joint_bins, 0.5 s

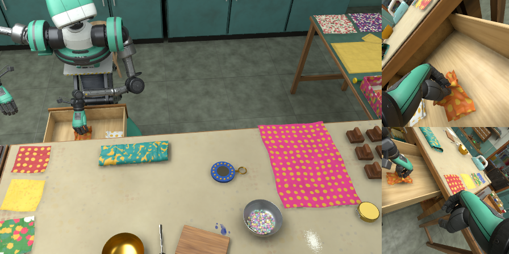R joints 58 110 -55 128 110 -44 -20, 394 -340 953, 0 1 -100, 82 57 1, 23, tips 15 28 124, 21 65 125, 4 66 125, -12 66 122, -28 68 109. L joints 34 16 -66 111 0 -91 61, 394 -44 743, -6 3 -100, -99 9 6, 0, tips 15 -37 125, 22 -51 126, 4 -51 126, -13 -47 121, -27 -49 109. Torso joints 225. Base. Camera 1759 421 2270, -66 8 -75, 10 99 1

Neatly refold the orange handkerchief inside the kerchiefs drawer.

128 128 128 128 128 128 128 62 128 128 128 128 128 128 128 128 128 128 128 128 128 128 128 141 98 146 115 166 84 119 0 128 128 128 128 128 128 128 128 128 128 128 128 128 128 128 128 128 128 128
